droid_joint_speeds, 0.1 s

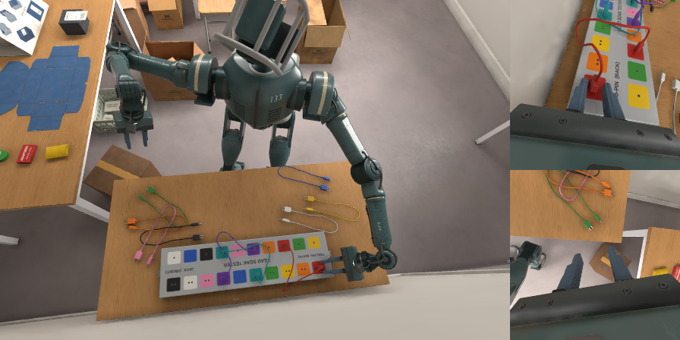R joints 78 100 -49 135 -86 97 0, 317 -400 262, 36 -13 -92, 51 -80 31, 42. L joints 66 42 -58 34 -58 83 -93, 606 339 76, 21 -78 -59, -97 -26 0, 25. Torso joints 304. Base. Camera 697 47 1045, -41 -2 -91, -15 99 4

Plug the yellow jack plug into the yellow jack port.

[0.00, -0.01, 0.00, 0.00, 0.00, 0.01, 0.00, 0.61, 0.03, 0.01, 0.00, -0.06, 0.00, 0.06, -0.04, 0.77, 0.000, 0.000, 0.000, 0.00]
